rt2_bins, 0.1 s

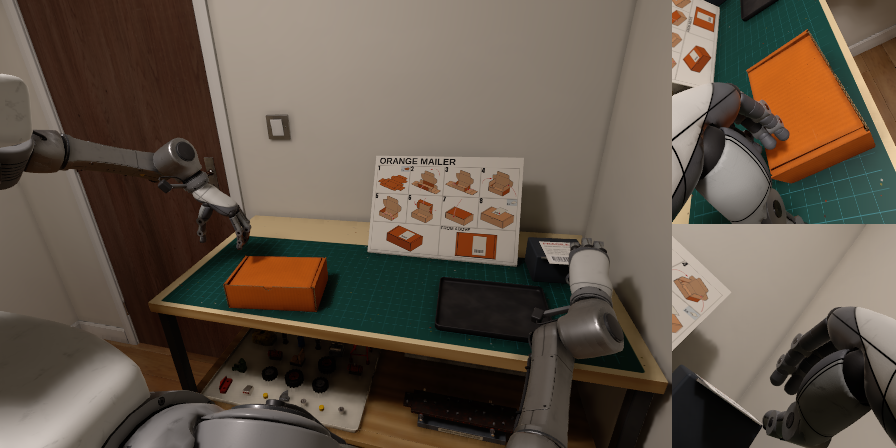R 810 -621 955, 88 -21 -43, 44 -2 90, 24, tips 15 30 134, 25 70 135, 6 71 135, -11 71 131. L 704 218 997, -5 17 -99, -26 95 17, 81, tips 11 -2 134, 25 -100 136, 7 -100 135, -11 -101 132. Base. Camera -42 -355 1419, 86 30 -41, 29 -95 -7

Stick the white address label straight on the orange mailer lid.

0 128 122 127 129 132 123 197 128 128 128 128 128 128 128 128 128 128 128 128 128 128 128 128 128 128 56 128 128 128 128 128 128 128 128 128 128 128 128 128 128 128
